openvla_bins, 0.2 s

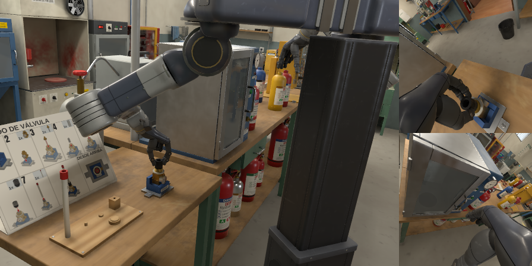R 355 -260 1301, -8 95 32, -36 -32 88, 96, tips 15 -12 123, 21 106 124, 4 106 125, -13 107 122, -28 104 102. L -147 102 1166, -8 95 31, -84 11 -54, 19, tips 16 -30 124, 24 -65 125, 6 -64 125, -9 -40 59, -21 -40 53. Base. Camera 596, 8 -94 -32

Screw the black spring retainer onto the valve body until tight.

128 128 128 128 128 128 255 128 128 128 128 128 128 128 128 128 128 128 128 128 128 128 128 128 128 121 205 155 13 128 128 128 128 128 128 128 128 128 128 128 128 128 128 128 128 128 128
